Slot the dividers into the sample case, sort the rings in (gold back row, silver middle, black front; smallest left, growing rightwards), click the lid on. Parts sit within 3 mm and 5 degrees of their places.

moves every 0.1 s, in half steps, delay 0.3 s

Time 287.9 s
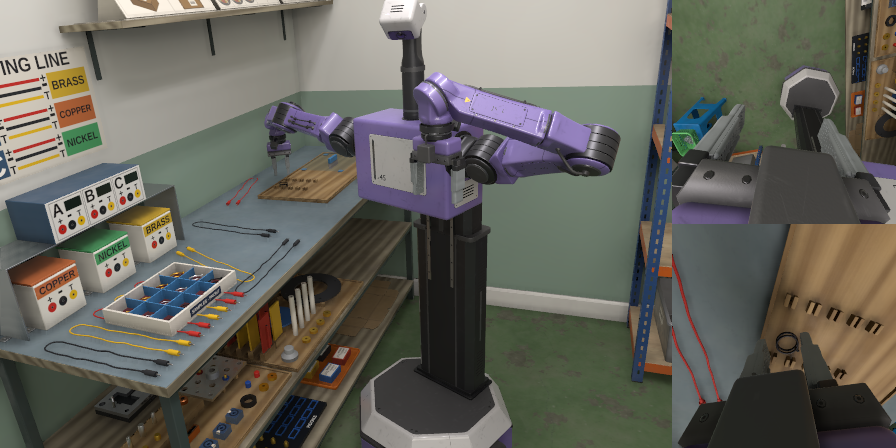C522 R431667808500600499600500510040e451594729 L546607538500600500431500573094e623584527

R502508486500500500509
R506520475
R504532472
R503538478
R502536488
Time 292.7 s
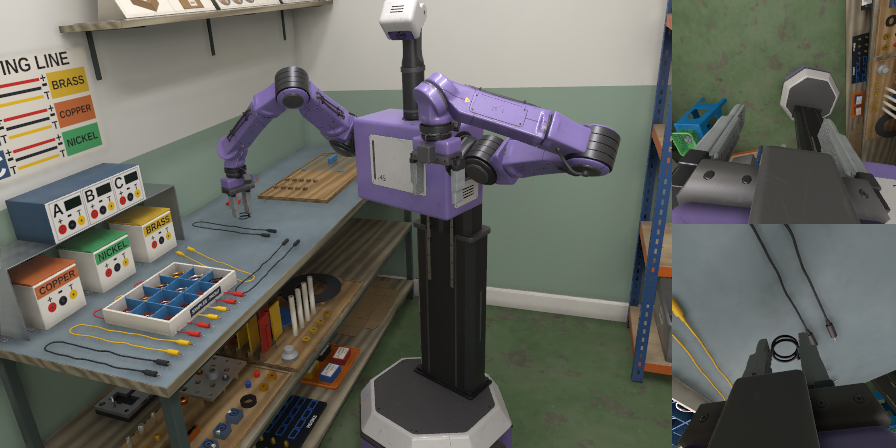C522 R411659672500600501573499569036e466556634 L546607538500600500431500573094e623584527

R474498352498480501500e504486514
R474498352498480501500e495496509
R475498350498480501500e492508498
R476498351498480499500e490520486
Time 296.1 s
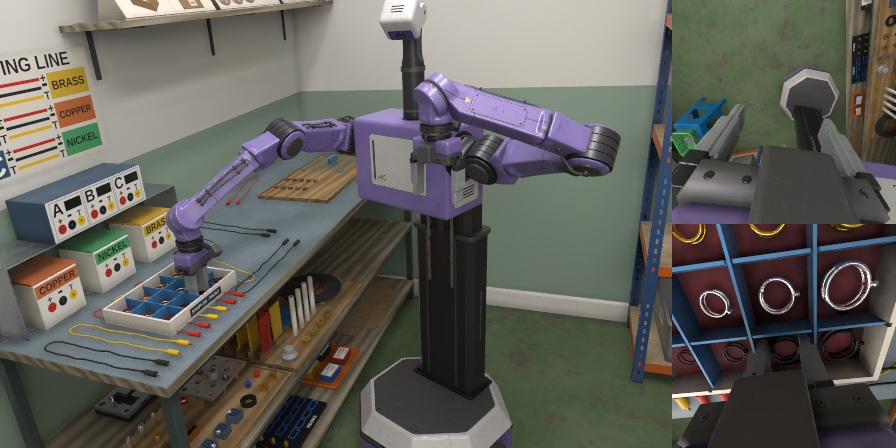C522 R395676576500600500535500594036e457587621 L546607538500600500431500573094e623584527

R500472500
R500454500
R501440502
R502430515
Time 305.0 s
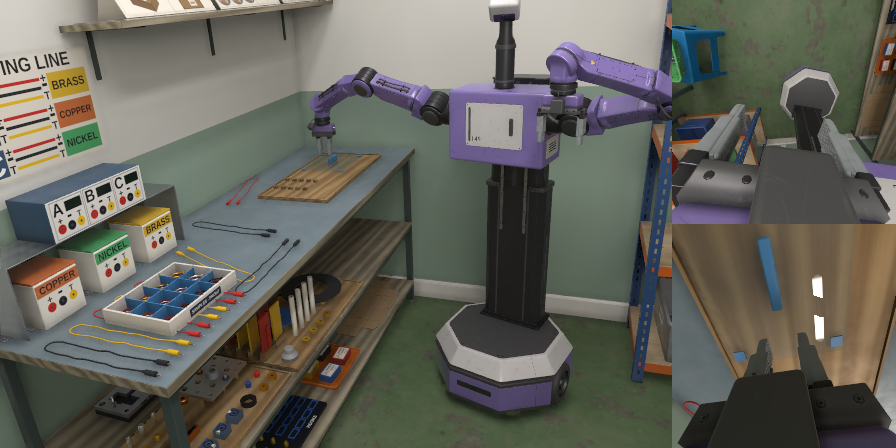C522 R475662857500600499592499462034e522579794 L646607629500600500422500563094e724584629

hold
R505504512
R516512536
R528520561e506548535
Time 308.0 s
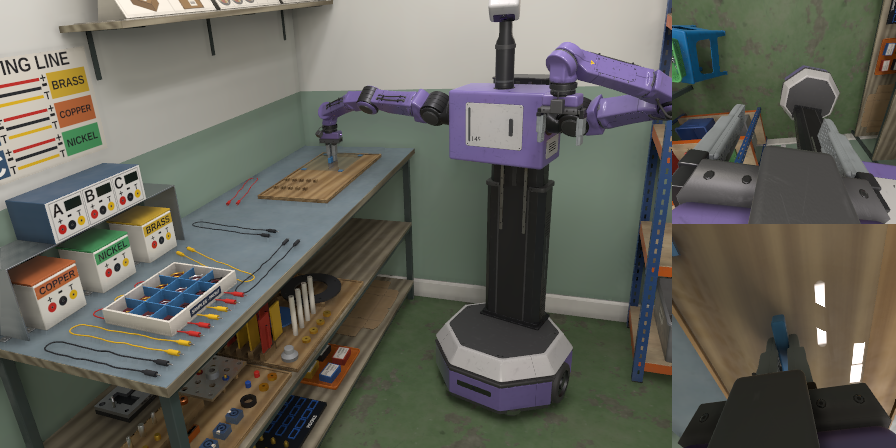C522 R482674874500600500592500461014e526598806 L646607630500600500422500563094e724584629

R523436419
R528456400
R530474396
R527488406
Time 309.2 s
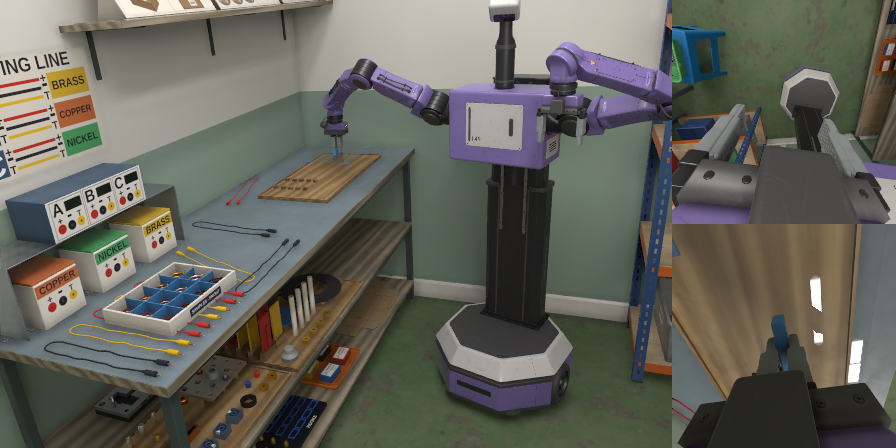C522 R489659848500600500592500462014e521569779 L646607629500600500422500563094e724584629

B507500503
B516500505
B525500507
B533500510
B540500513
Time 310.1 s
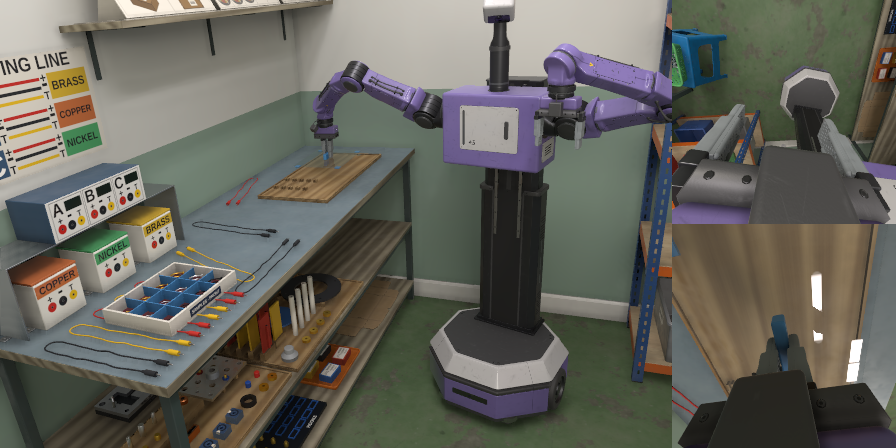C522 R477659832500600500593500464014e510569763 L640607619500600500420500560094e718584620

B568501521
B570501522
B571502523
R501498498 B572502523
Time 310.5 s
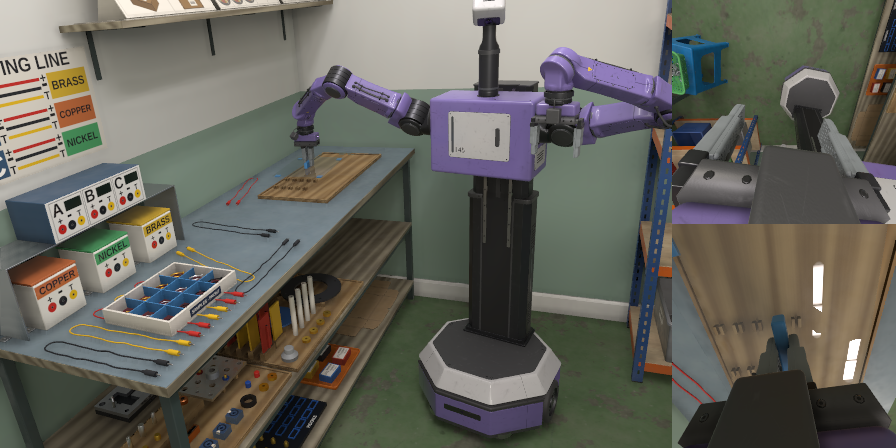C522 R460659808500600500595500469014e494569737 L633607602500600500418500557094e709584605

B572502521
B570501520
B567501521
B563501520
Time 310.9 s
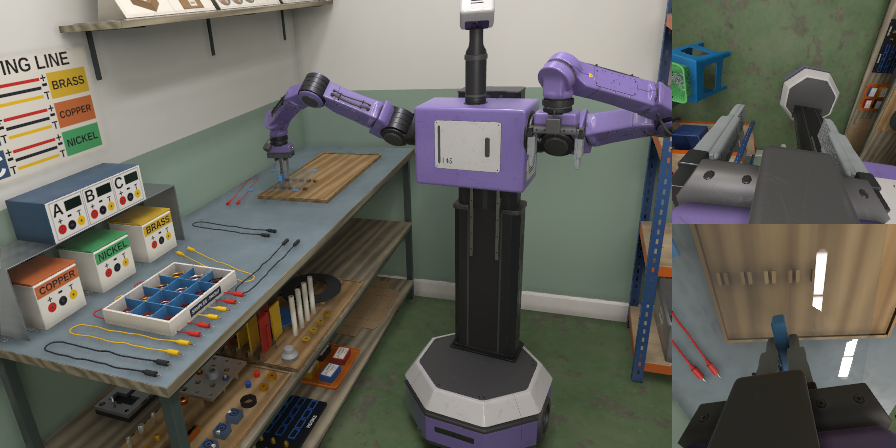C522 R434660766500600500597500476014e476569702 L622607574500600500413500550094e699584586

B559501519
R503496503 B554501517
B547501515
B540501512
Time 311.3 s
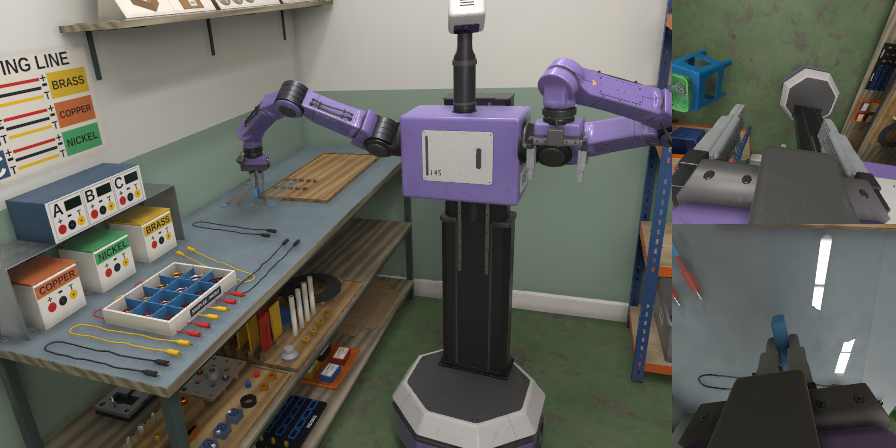C522 R415660730500600500598500482014e461569669 L614607550500600500411500545094e691584566

B533501509
B525500507
B516500504
hold
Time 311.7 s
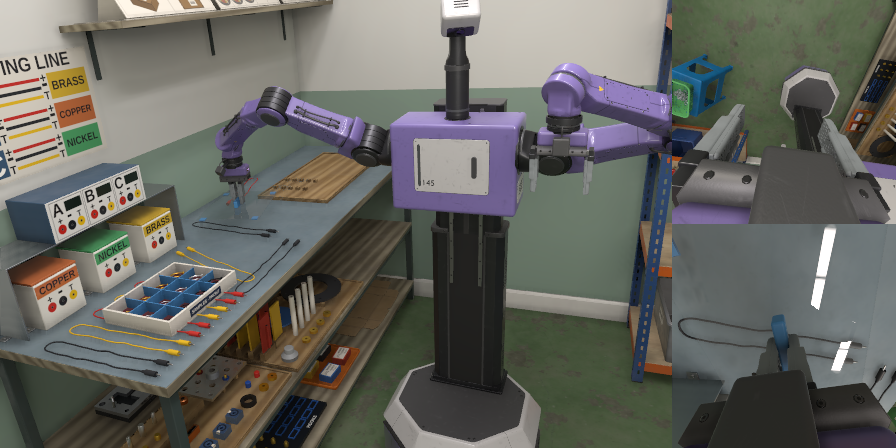C522 R402659703500600500599500487014e451569645 L610608532500600500409500541094e686584552

hold
hold
hold
hold
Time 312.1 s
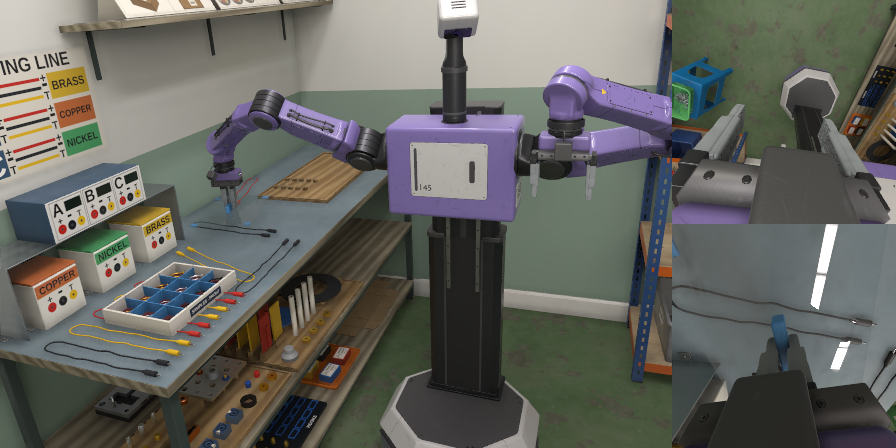C522 R398659694500600500599500488014e448569636 L609608526500600500408500539094e684584547

hold
hold
hold
hold
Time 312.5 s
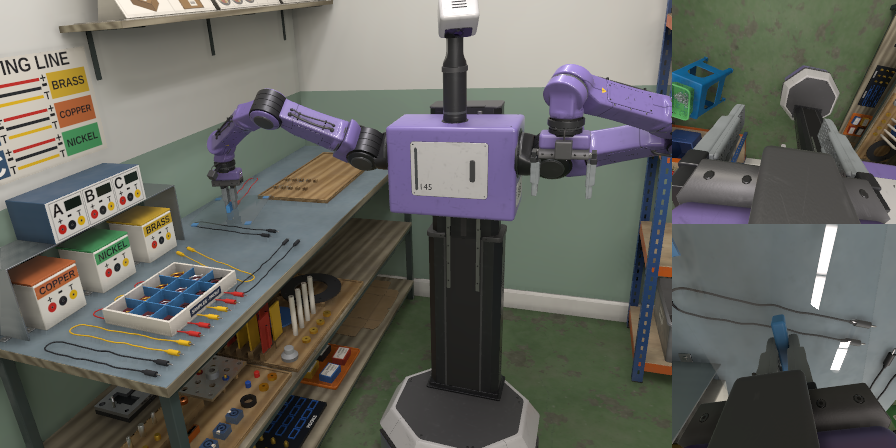C522 R399659695500600500599500488014e448569636 L609607527500600500408500539094e684584547

hold
hold
R496498472500502500500
R490498443500504500500
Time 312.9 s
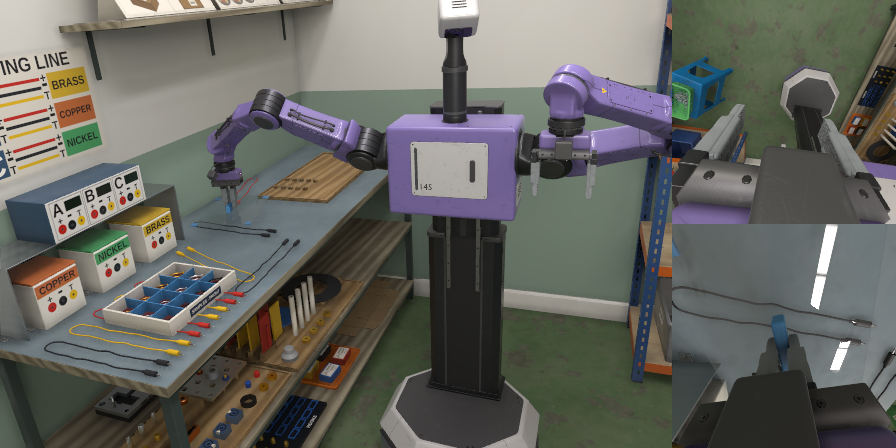C522 R399659694500600500599500488014e448569636 L609607527500600500408500539094e684584547

R485496406500506500500
R480496381500508500500
R478496366500510500500
R475498361500510500500e520490420
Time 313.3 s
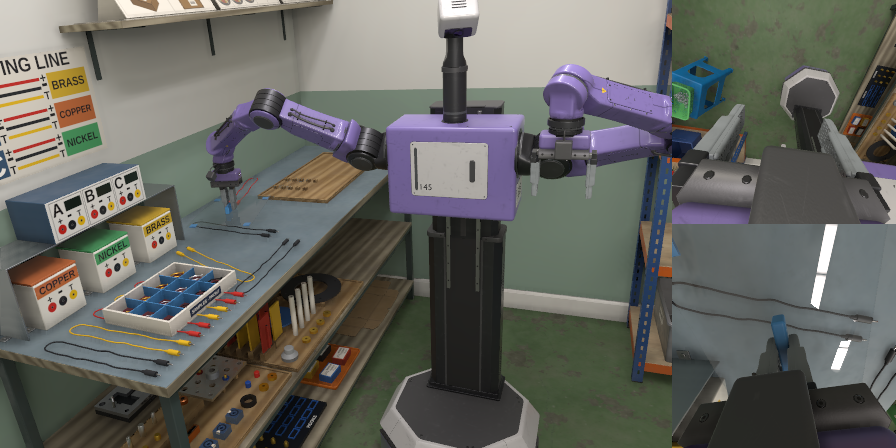C522 R398660692500600500599500488014e448569634 L609607527500600500408500539094e684584547

R476498359500510500500e522494421
R477498357498510499500e523500425
R475498356498510499500
R477498357498510499500
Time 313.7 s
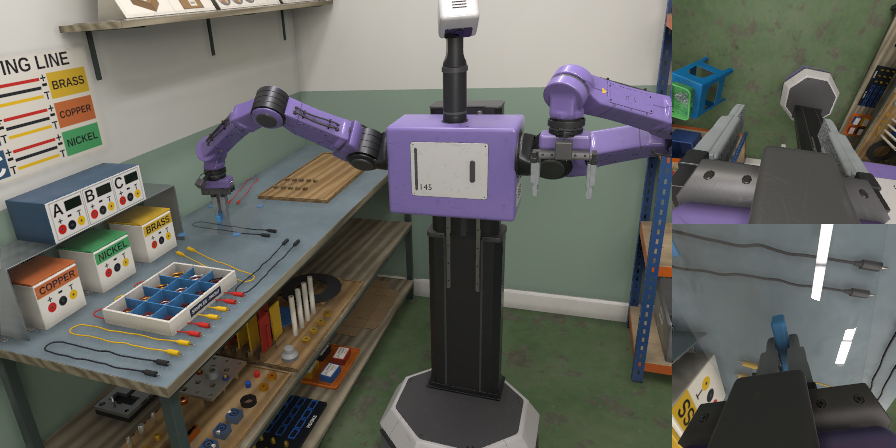C522 R395659671500600501598500482014e451566622 L609607527500600500408500539094e684584547

R477498357500510500500
R477498357500508500500
R475498356500508500500e519516443
R475498356499510502500e518520447
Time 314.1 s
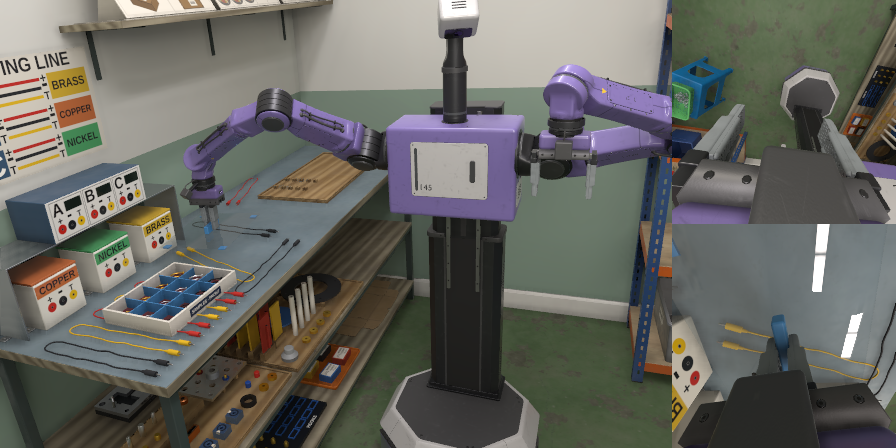C522 R391659650500600500597500477014e455566610 L609607527500600500408500539094e684584547

R477498357498510501500e515524450
R477498357498510501500
R476498359498510499500
R476500359500510500500
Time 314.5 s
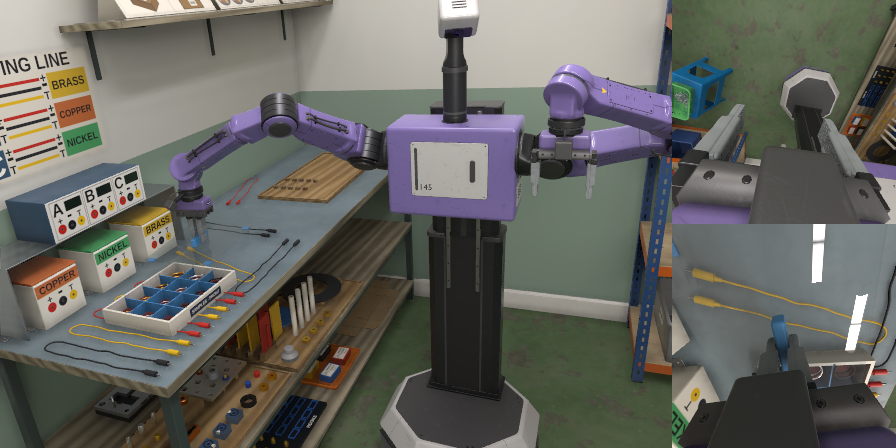C522 R387659624500600501596500471014e459568601 L609607527500600500408500539094e684584547

R477502363500508500500
R478506372499508502500
R481510385499508502500
R484514401498508501500
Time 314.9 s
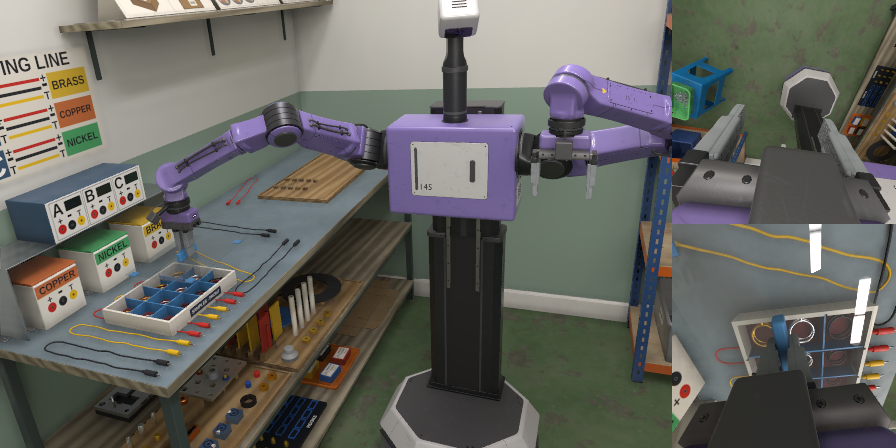C522 R383659601501600500594500465014e460573595 L609607527500600500408500539094e684584547

R487522425
R489526447
R494520471500502500500
hold
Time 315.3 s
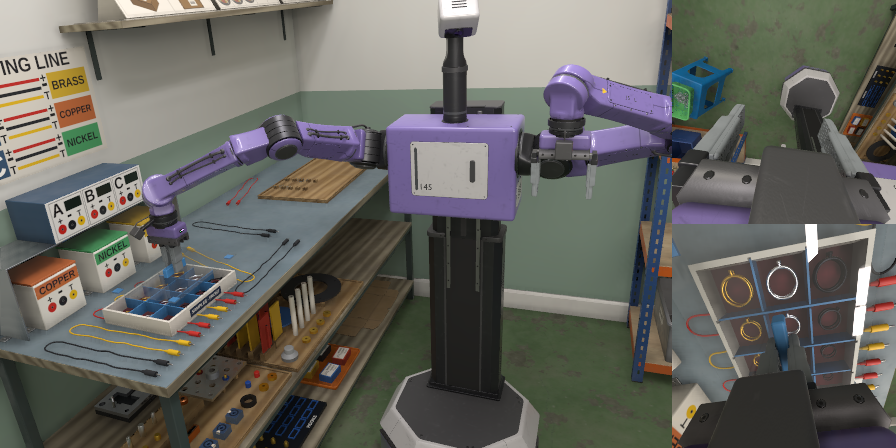C522 R380661581500600501592500461014e459581592 L609607527500600500408500539094e684584547

R499502496
hold
hold
hold
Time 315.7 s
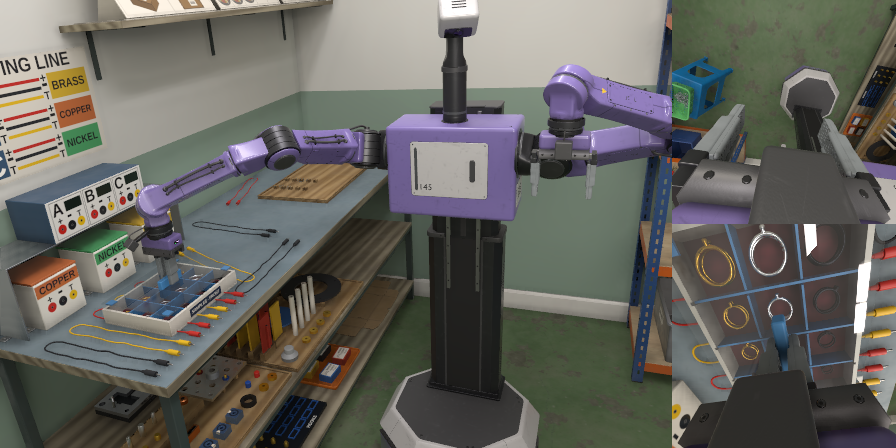C522 R378665575501600500591500459014e457586592 L609607527500600500408500539094e684584547

R499504502e504508495
R501510502
R502512501
R502510501
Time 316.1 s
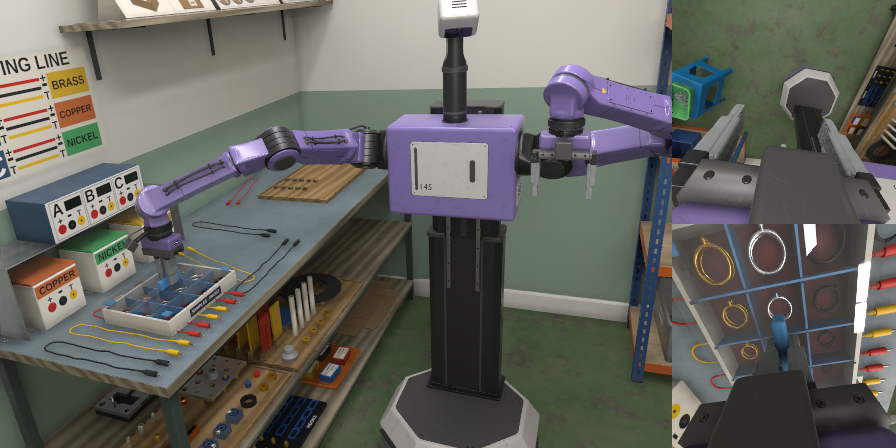C522 R378665574500600500591500459014e457586592 L609607527500600500408500539094e684584547

R500508500
R500508500
hold
hold
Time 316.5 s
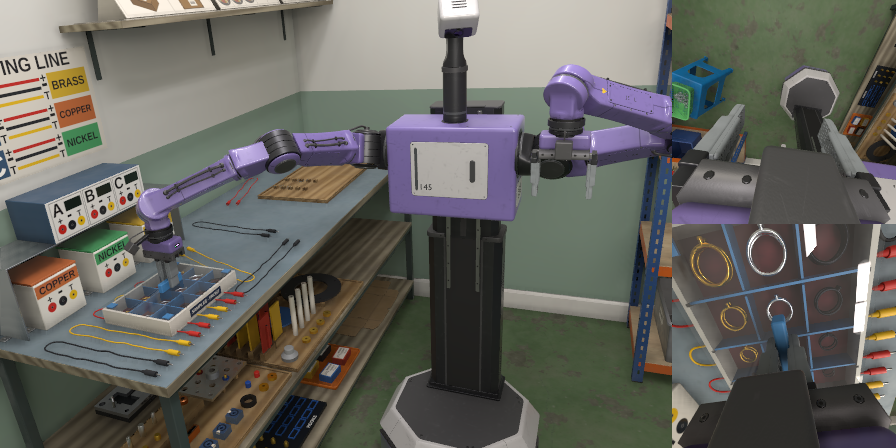C522 R378667574500600501591500459014e457588591 L609607527500600500408500539094e684584547

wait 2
R500502500
R500508500
R500512500
R500516500
R500518500
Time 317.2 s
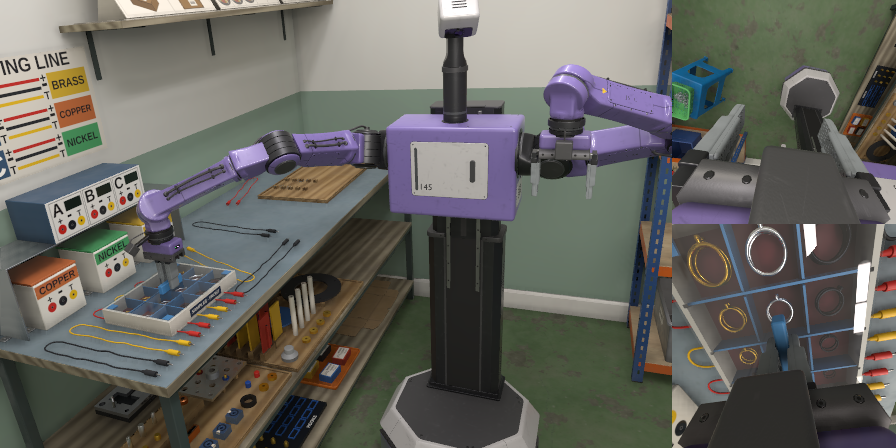C522 R378668574500600500591500459014e457589591 L609607527500600500408500539094e684584547

R500518500500500500500
R500520500
hold
hold
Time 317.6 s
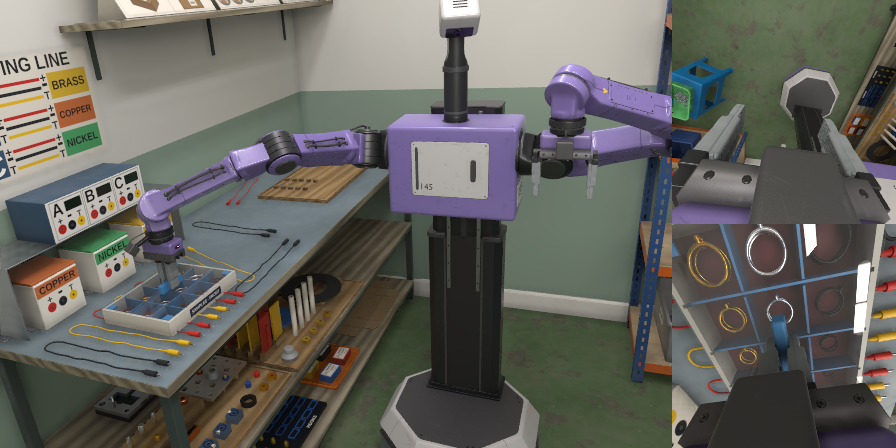C522 R378668574500600500591500459014e456589591 L610607527500600500408500539094e684584547

R500520500
hold
hold
R500514500
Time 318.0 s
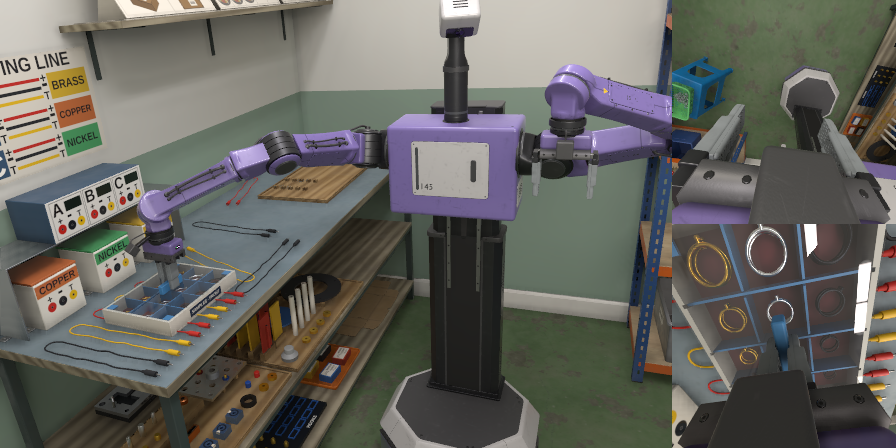C522 R378668574500600500591500459014e456590591 L610607527500600500408500539094e684584547

R500508500
R500502500
R501496498
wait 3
R501494498
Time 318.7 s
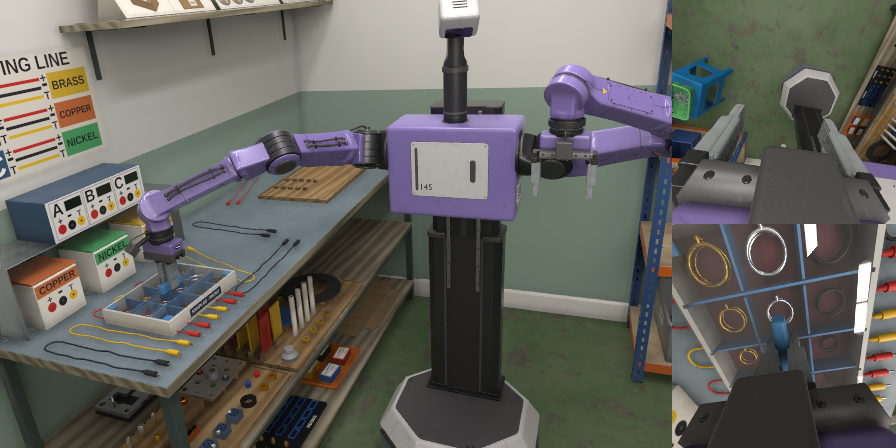C522 R378668574500600500591500459014e457589591 L609607527500600500408500539094e684584547

R501492498
hold
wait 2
R502492501
hold
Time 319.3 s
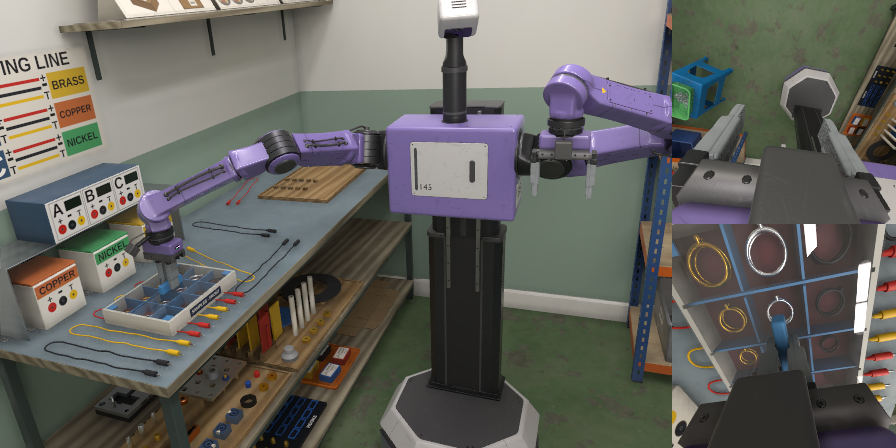C522 R378668574500600500591500459014e457588591 L609607527500600500408500539094e684584547

hold
R502496501
hold
hold
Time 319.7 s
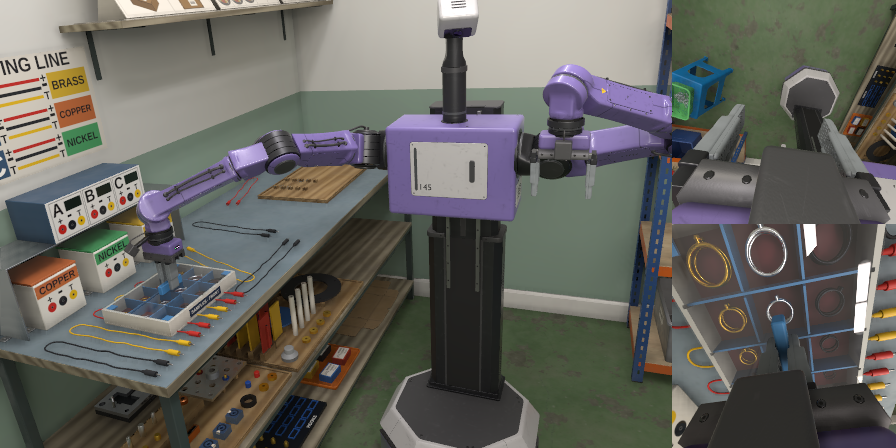C522 R378668574500600500591500459014e457588591 L609607527500600500408500539094e684584547

hold
hold
hold
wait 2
R502498501500500500540
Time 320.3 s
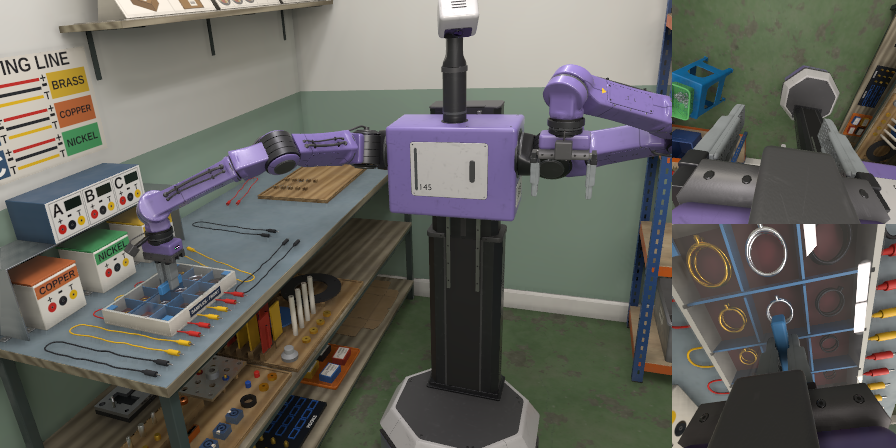C522 R378668574500600500591500459014e457589591 L609607527500600500408500539094e684584547

R502498501500500500540
R502500501500500500529
hold
R500498500
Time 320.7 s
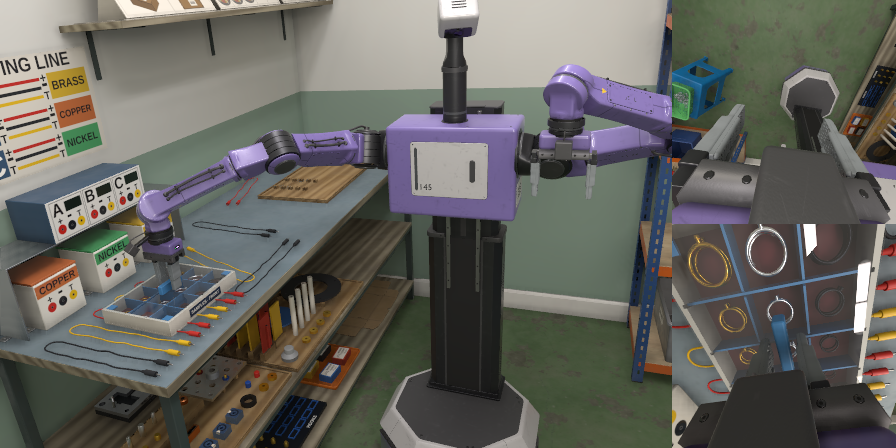C522 R378668574500600500591500459046e457588591 L609607527500600500408500539094e684584547

R499484502
R499468502
R501454502
R502442501
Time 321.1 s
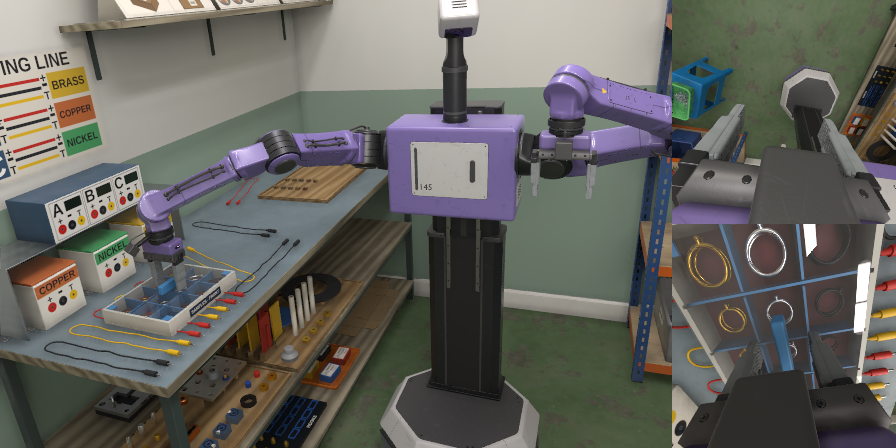C522 R378668574500600500591500459060e457588591 L609607527500600500408500539094e684584547

R510428503
R522414509
R550412521
R576420533e578404476
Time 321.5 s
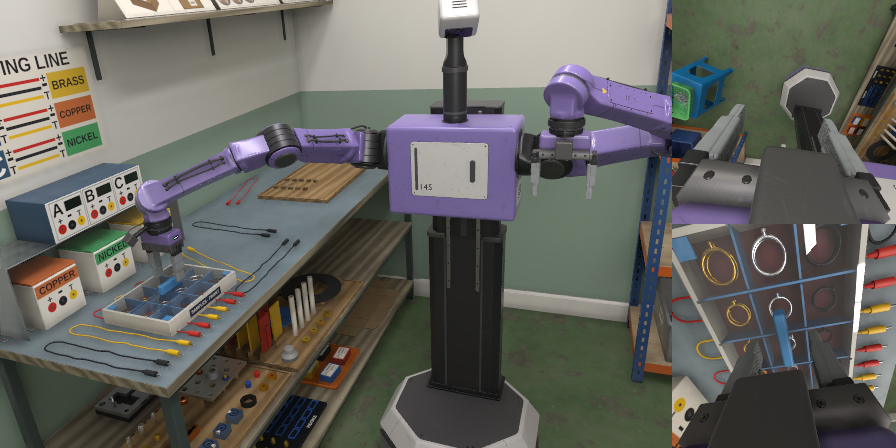C522 R378662574500600500591500459060e458585592 L609607527500600500408500539094e684584547

R595438544e594408472
R601454545
R597468544
R588476541
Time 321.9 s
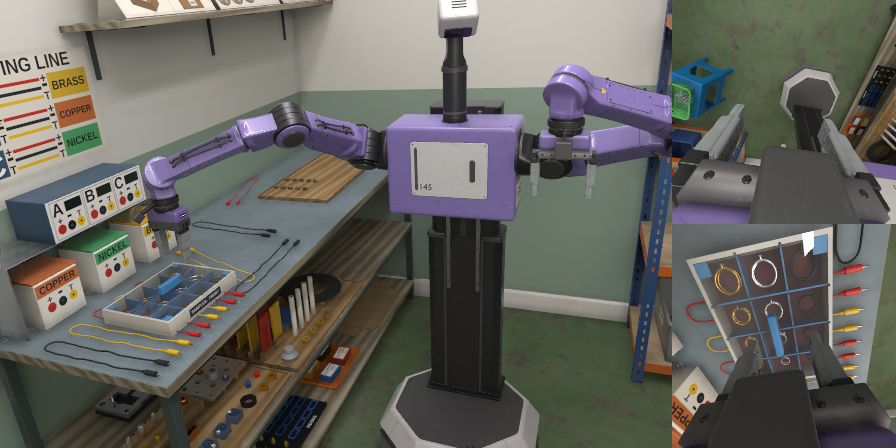C522 R384648577500600500591500459060e465572590 L609607527500600500408500539094e684584547

R575482535
R560486529
R538492518
hold
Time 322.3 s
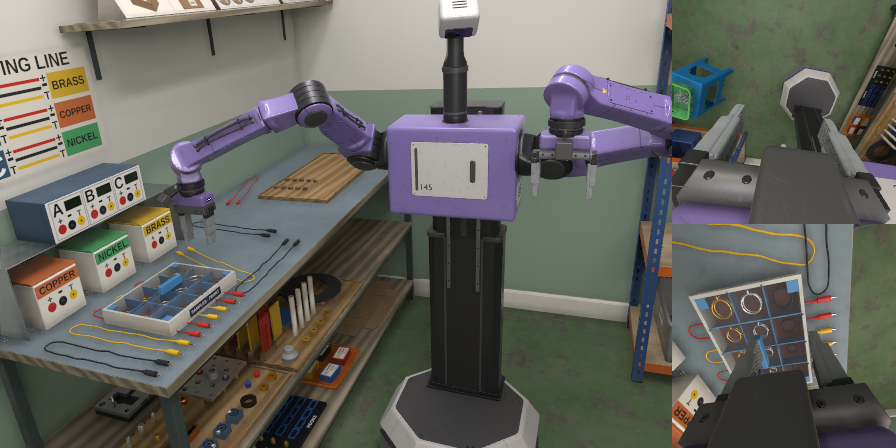C522 R400642584499600500591500459060e480560587 L609607527500600500408500539094e684584547

hold
R502500501
hold
hold
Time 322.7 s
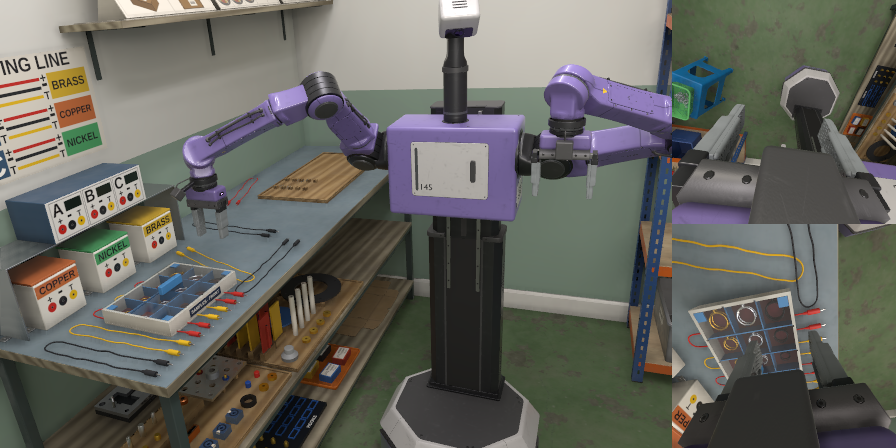C522 R408640588500600500591500459060e486555587 L609607527500600500408500539094e684584547

hold
hold
hold
hold
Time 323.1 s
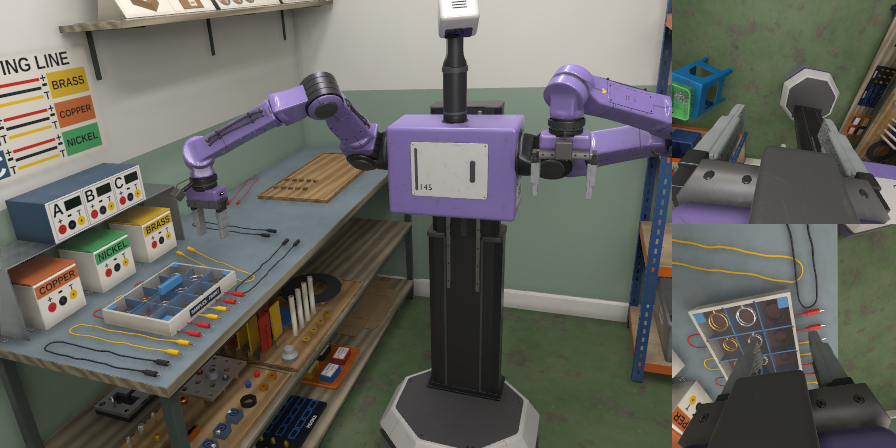C522 R408640588500600500591500459060e486555587 L609607527500600500408500539094e684584547

hold
hold
hold
hold
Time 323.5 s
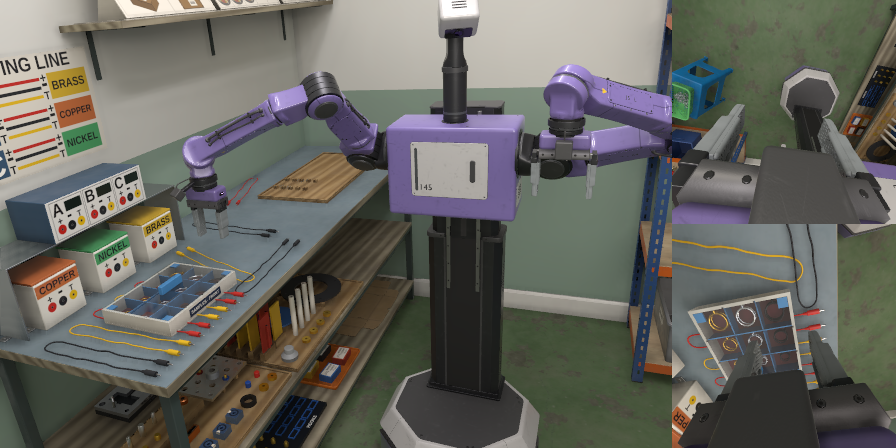C522 R408640588500600500591500459060e486555587 L609607527500600500408500539094e684584547

hold
hold
hold
hold
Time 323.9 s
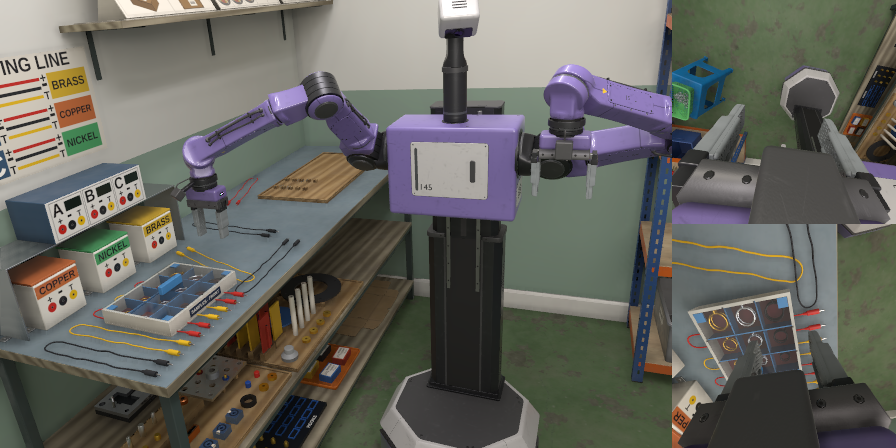C522 R408640588500600500591500459060e486555587 L609607527500600500408500539094e684584547

done
